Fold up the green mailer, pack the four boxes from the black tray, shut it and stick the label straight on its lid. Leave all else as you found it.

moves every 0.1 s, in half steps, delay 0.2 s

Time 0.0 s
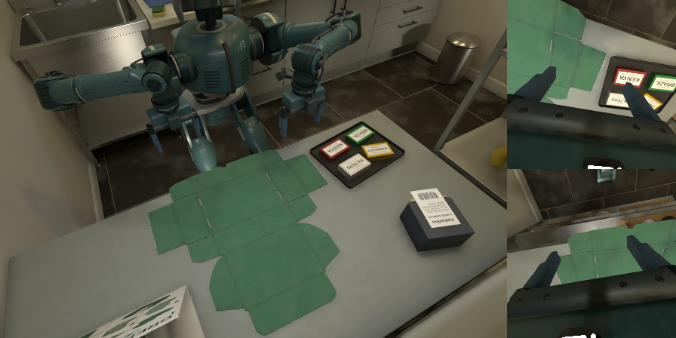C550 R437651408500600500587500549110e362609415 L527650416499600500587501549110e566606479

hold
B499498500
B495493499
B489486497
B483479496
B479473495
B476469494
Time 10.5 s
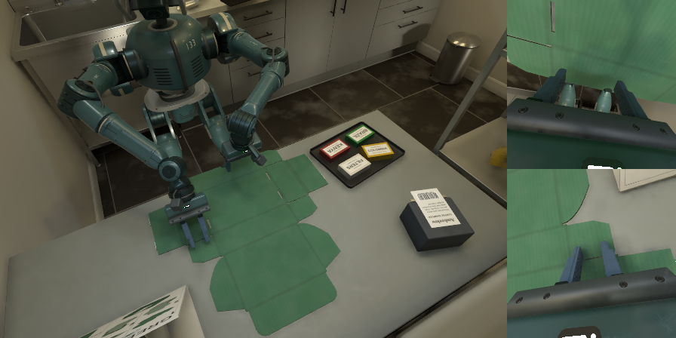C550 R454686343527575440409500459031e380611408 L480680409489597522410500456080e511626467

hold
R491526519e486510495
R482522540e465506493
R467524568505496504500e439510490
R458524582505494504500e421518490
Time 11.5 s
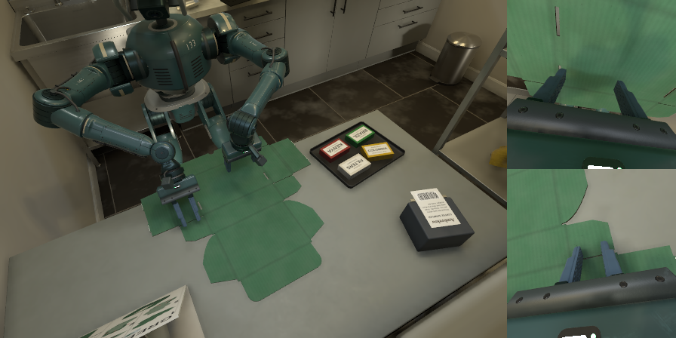C550 R445685360530574440410500456031e360615406 L480680409489597522410500456080e511626467

hold
R491520504509498506469
R475500489522500514500
R459480470537500520500 L500504500
R458472459546500523500e508508497 L501518504500498500500
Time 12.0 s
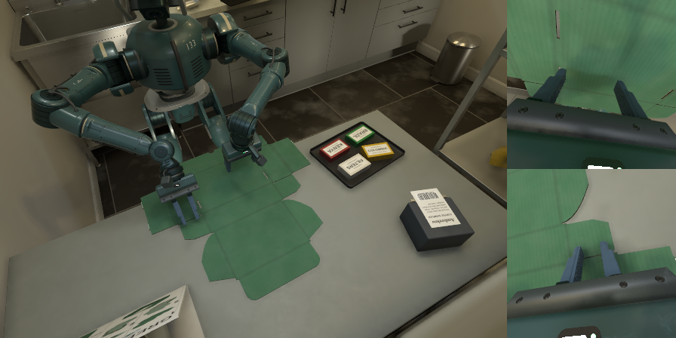C550 R444685360527579445410499455018e360614406 L480680409489597522410500456080e511626467

R468480462553498526500e536528492 L501534512
R473506470552498524500 L501542512500498500500
R481522477540498518500 L500538507
R484532484524500512500 L500528503
R491536491509500506500
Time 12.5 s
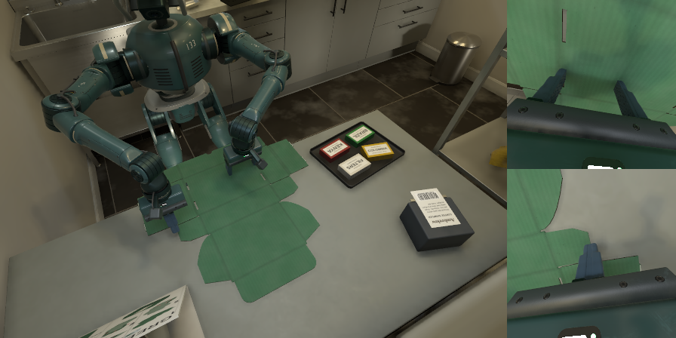C550 R435684351509598483411500455000e370619404 L481687410489597521411500454080e513629468

R499530496
R500518497500500500500
hold
hold
R499510498 L490524497
R500504503 L484524494
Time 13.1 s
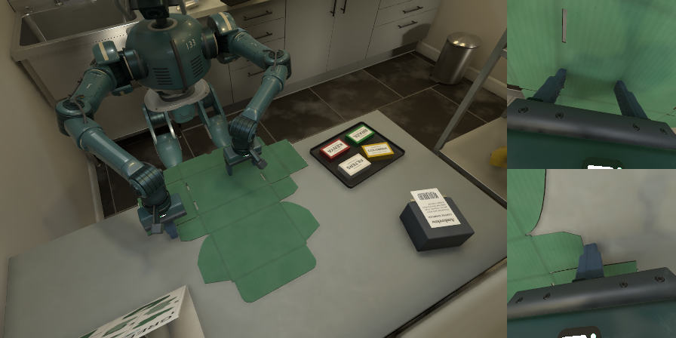C550 R434687350506599487411500454000e373622404 L481687410490597521411500454080e513629468

R505502506 L482524496
R513500508 L486526498
R519494509500500500500
R520488510498500497500
R521478512496498495500
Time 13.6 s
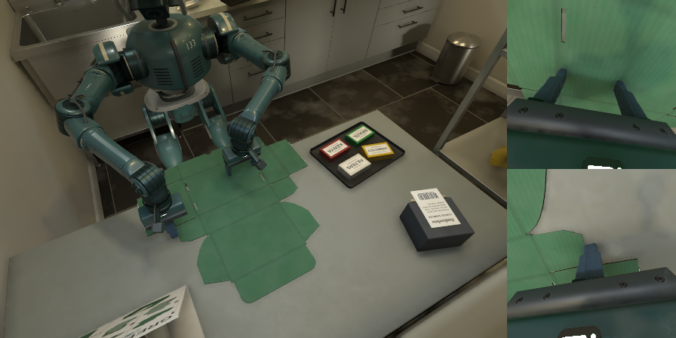C550 R434687351505599486410498455000e373622404 L480687410490597521411501454078e512629468

R524472512494498492500
R529466516493498490500
R534462517490496490500
R542462521490496490500
R549466524490498490500
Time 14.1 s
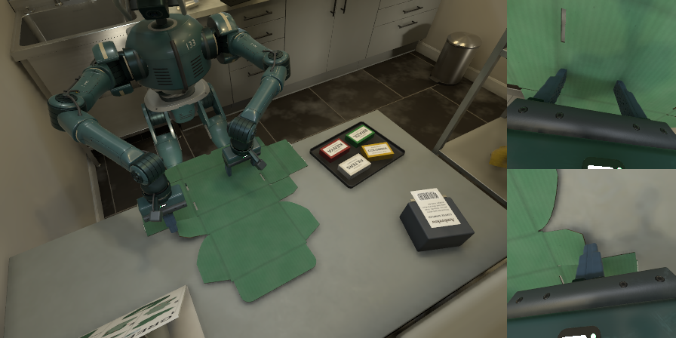C550 R437678352508597478410497456000e370616405 L480687410490597521411500454078e512629468

R555476529489498488500
R561488530487498489500
R555492522486500491500
R556496524486500491500
R556508524
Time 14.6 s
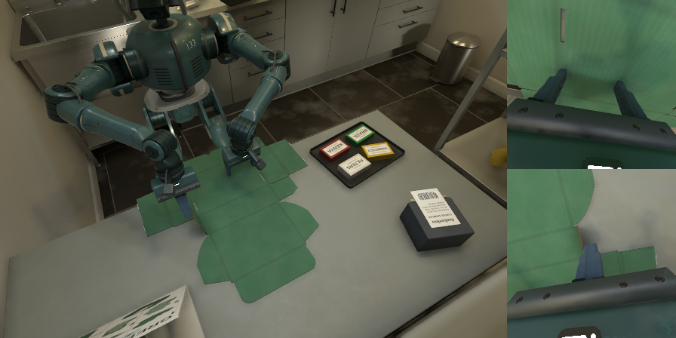C550 R451671359516593466411499455000e372611406 L480687410490597521411500454079e512629468

R554518523
R547532521e541506505
R537530520
R509482526500500500500
R482430540499500498500 L490524500501502502500
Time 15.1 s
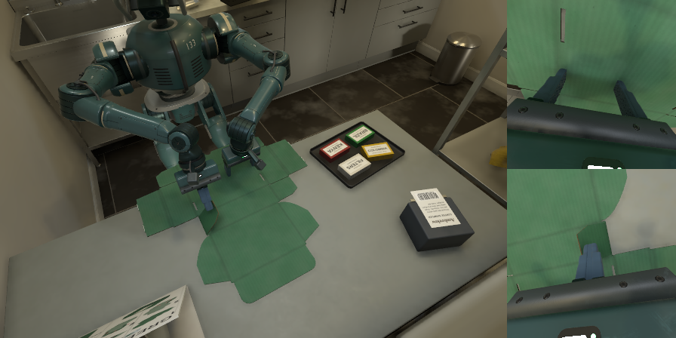C550 R462676365518591464411499455000e381612408 L479687410489597521411500454079e512629468

R473428571498500497500
R478464602496500498500
R482492619
R484500622496500498500e484462516
R486504624496500498500e497462520 L493524500
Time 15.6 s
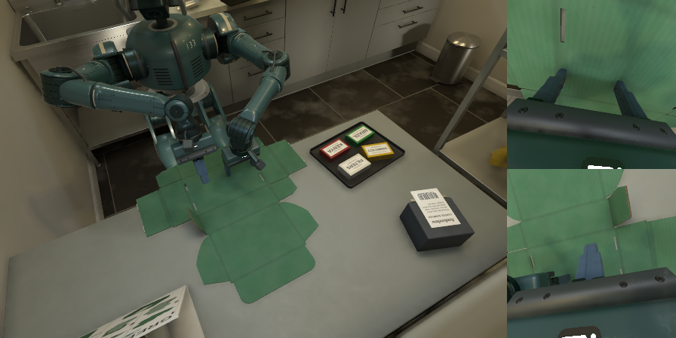C550 R457664387519590461411500455000e371600410 L479687410490597521411500454079e512629468

R487504625496500498500e510464520
R488504624497500500500e520466520
R489508621496500498500e534468523
R493532613495500496500e552480521
R498560597492500496500e576496520
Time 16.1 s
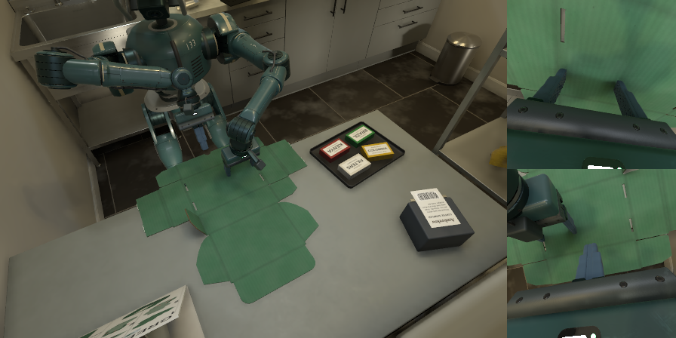C550 R452664420521587456411499455000e375591416 L479687410490597521411500454079e512629468

R507590569490500497500e595520513
R513612545489500495500e603546507
R517620530491500494500e603566507
R516614526491500494500e595572513
R511572515
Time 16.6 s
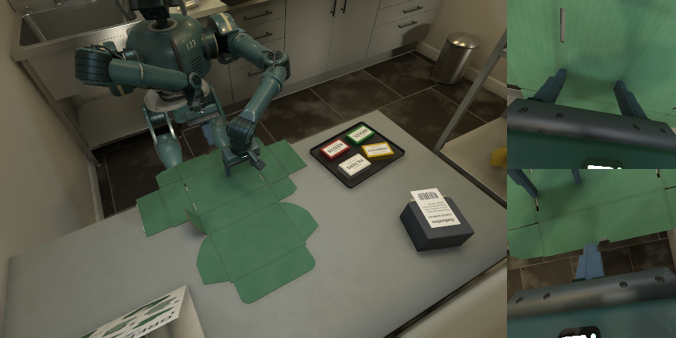C550 R454691438525582448411499455000e399598420 L479687410490597521411500454079e512629467

R504528505
R500504497500500500500
hold
R501502492499498498500
R512510462491498494500
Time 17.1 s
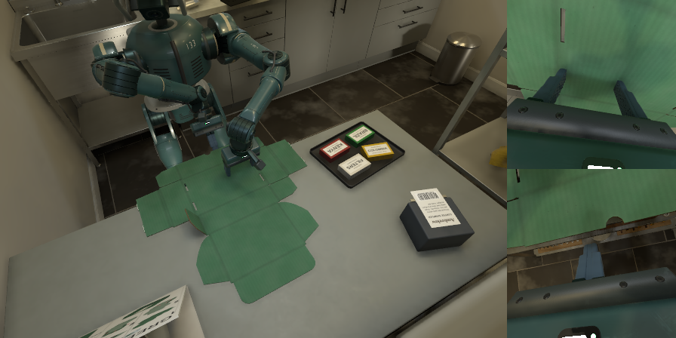C550 R455697439526580446411499455000e407605421 L479687410490597521411500454079e512629468

R519514437486498491500
R512490455490500493500e490490497
R500458490496500498500
R497442507
R498442501
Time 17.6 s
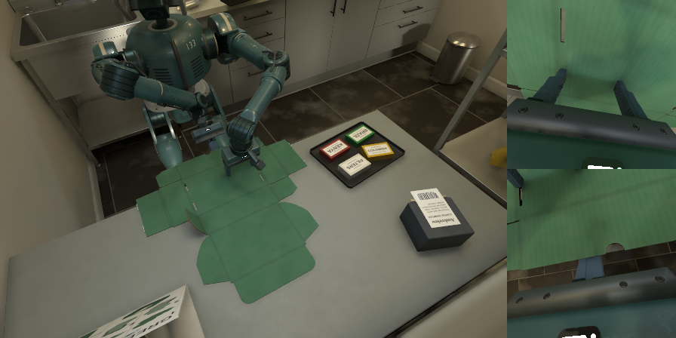C550 R458694431531574441411500454000e404603420 L479687410489597521411500454079e512629467

R504444492503500500500
R508446484e466462505
R512452476
R515456472500500500500
R515464467
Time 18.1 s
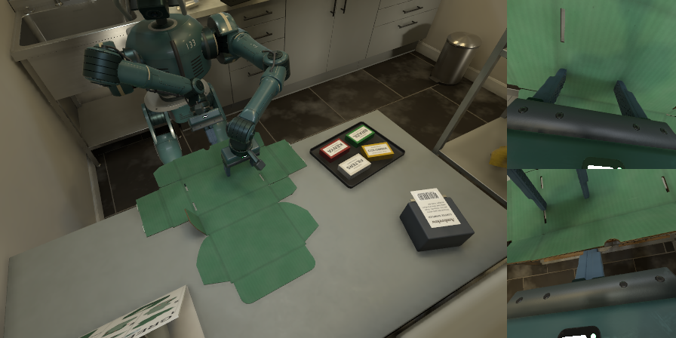C550 R458681430530575442411500454000e396594421 L479687410490597521411500454079e512629467

R518468463503500500500
R520478456
R525486452
R524498451e495504496
R523508449501500502500
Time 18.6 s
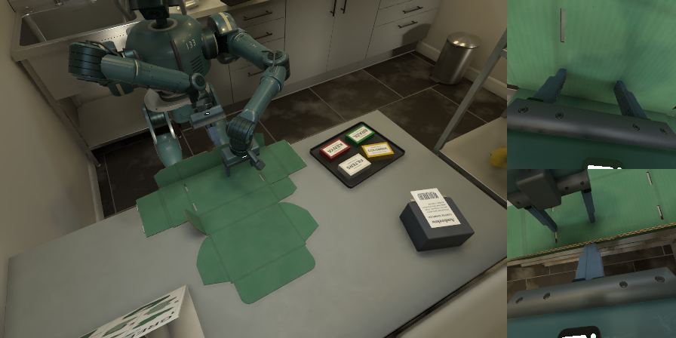C550 R463673421530577443411500454000e390592419 L479687409490597521411500454079e512629467

R524516451
R517516458
R489476478500500500500
R454438498503500500500
R419446504507500503500e408460502
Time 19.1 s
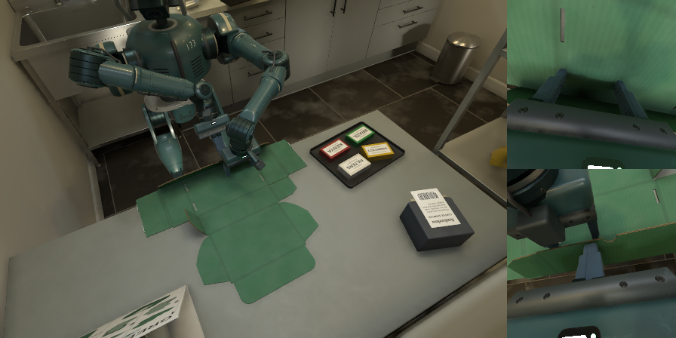C550 R466673412529577444411500454000e388593418 L479687409489597521411500454079e512629467

R396480499512500506500e393478495
R383506495516500508500e384498492
R379518493516500508500e378510494
R379520493516500508500
R381520492517500510500
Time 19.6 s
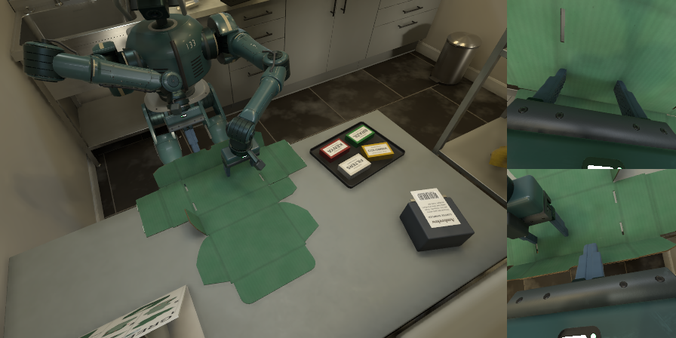C550 R440666411526583451411501454000e360589417 L479687409489597521411500454079e512629467

R381520492517500510500
R388520495517500510500e374562519
R429514497e419550514
R473508497
hold
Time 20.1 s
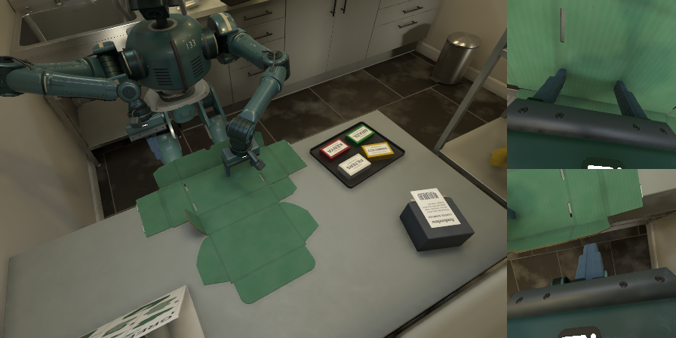C550 R412670410520590462411501454000e329601420 L479687409490597521411500454079e512629468

hold
hold
hold
R502504496
hold
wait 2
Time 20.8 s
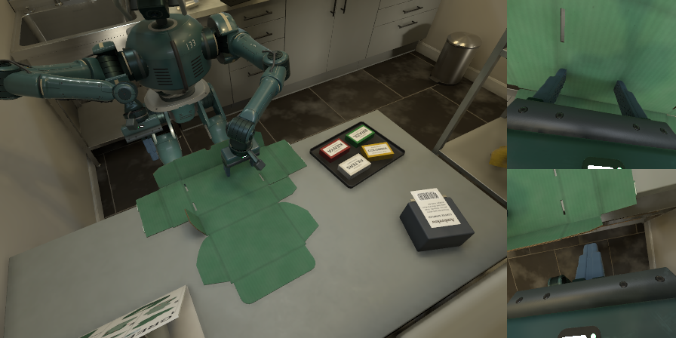C550 R412670409520591462411500454000e329601420 L479687409490597521411500454079e512629467

R511550477501502502500
R521588458e534550458
R521560443501500494500
R520500439498500487500
R529470445496502481500
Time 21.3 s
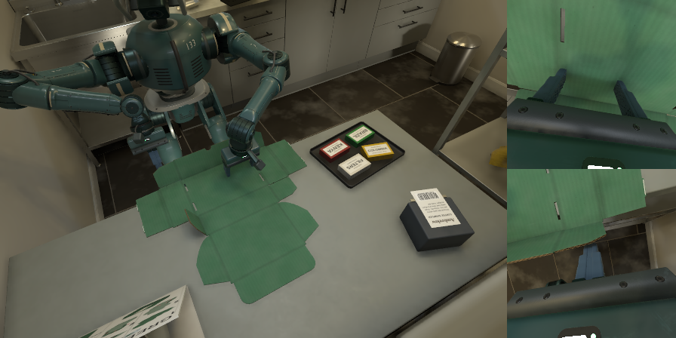C550 R416681401522590463411502454000e333608415 L479687409489597521411500454079e512629467

R542468452498502480500
R555470468500500480500
R563476482503500480500e529492489
R566486499504500485500e539486486
R567492514503500490500
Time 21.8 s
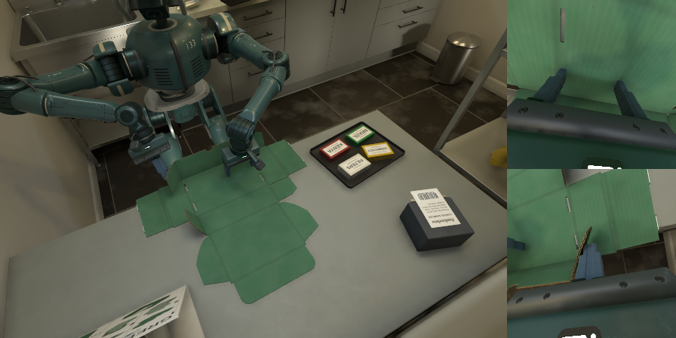C550 R427674393535586462412516455000e334609414 L479687409490597521411500454079e512629467

R559500527
R540506528
R489506498
R435504468500500503500e434512521
R394516475495494514500e410518533
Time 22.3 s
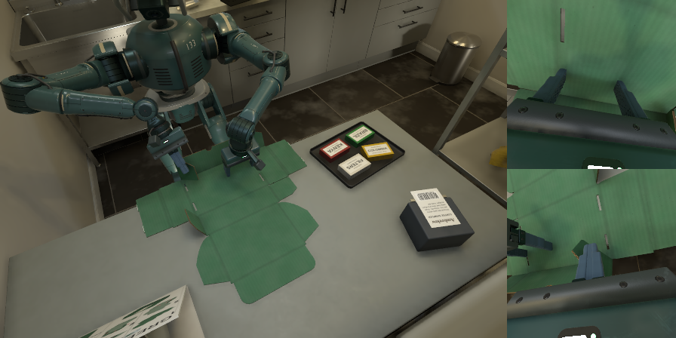C550 R437673397538585463413520455000e343607411 L479687409489597521411500454079e511629467

R381534502489482523500e403528540
R381544509483462517500e380554559
R392552501480446507500
R431572486484448502500e405584563
R470584475488460501500e463564527
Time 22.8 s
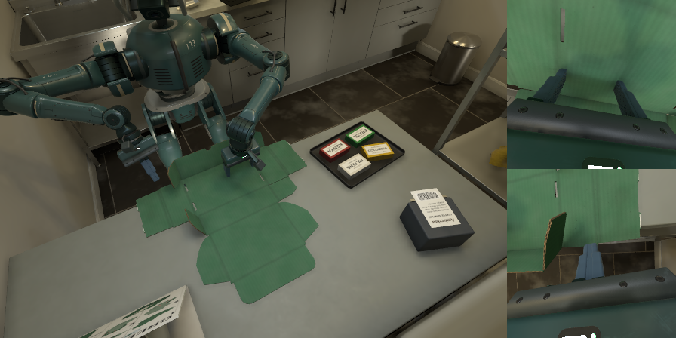C550 R408681394539584462425505434000e314619425 L479687409490597521411500454079e512629467

R492560479494480502500e491534504
R497524490e502514499
hold
R502500499500500500500
R503504498
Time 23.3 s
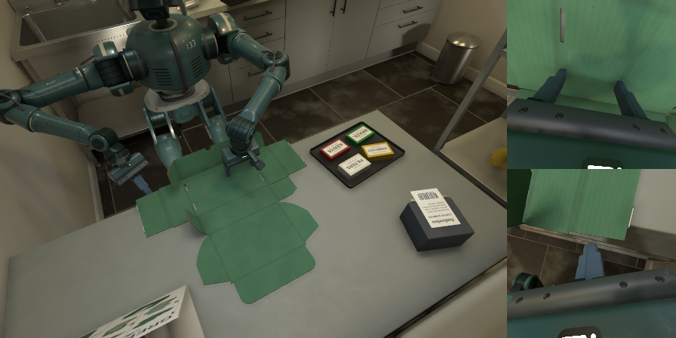C550 R404692391545582465438500421000e309628429 L479687409490597521411500454079e512629467

R512522486
R522540476500498500500e528508470
R524544478e528508470
R517530483
R502492486
R491454487
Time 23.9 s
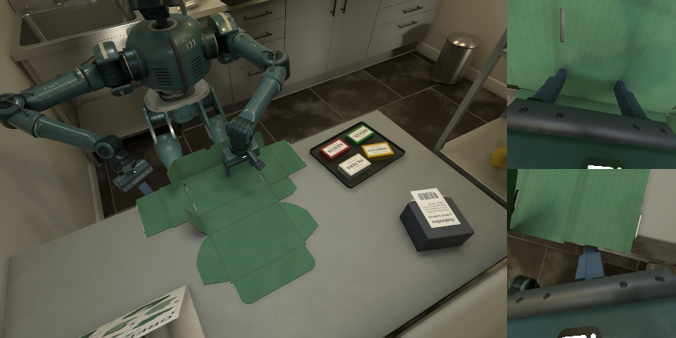C550 R409700387546582466439500421000e314629423 L479687409490597521411500454079e512629467

R490430493
R498422497
R511418502
R522416506
R534424513e516466488
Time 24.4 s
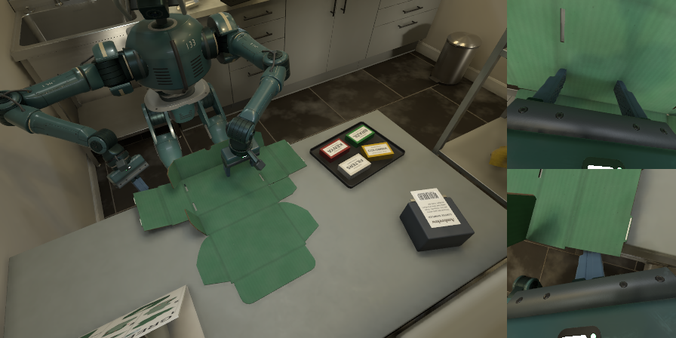C550 R408683386545582465439500421000e311626426 L479687409489597520411500453079e512629467

R541432515
R548440519
R556448524
R564460528499500498500
R568470530
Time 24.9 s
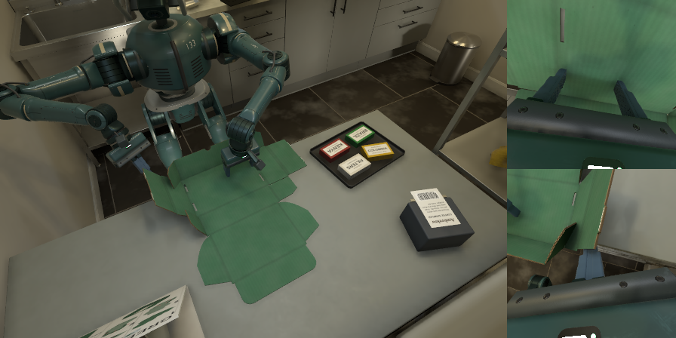C550 R418666392545582465439500421000e319617421 L479687409489597520412500453079e512629467

R569484531e565460470
R571496533500500500500
R571510533
R565518532
R541514520
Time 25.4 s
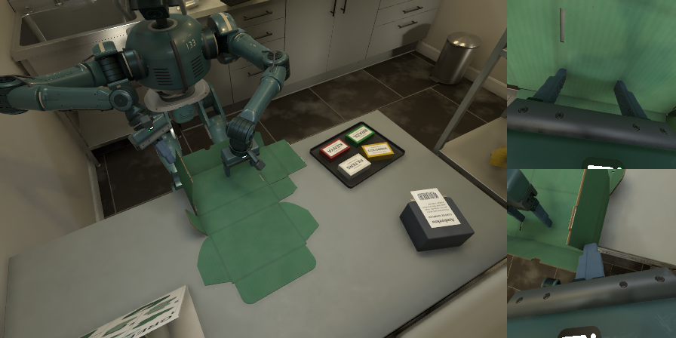C550 R434662400545582465439500421000e336608413 L479687409489597520412500453079e512629467

R517506507
hold
hold
R481474518506510498500
R467450533513522498540e478470521
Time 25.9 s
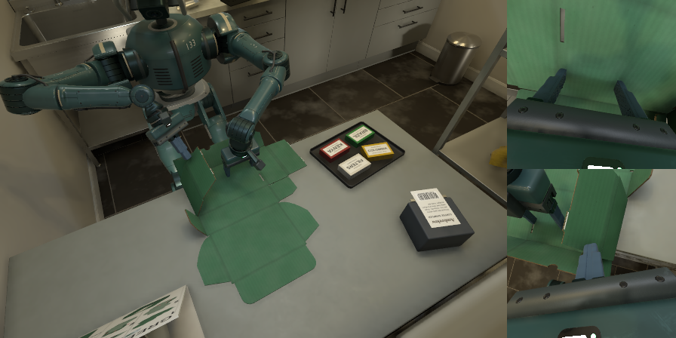C550 R441664403545582465439500421000e342607411 L479687409489597520412500453079e512629467

R482456523522540499540e505462514
R510480500529556499540 L500520503501504502460
R529498486534564500540 L522494496497504500460
R533502481535564497540 L553468489492502496460
R536502482535564497540 L590460477483500493460
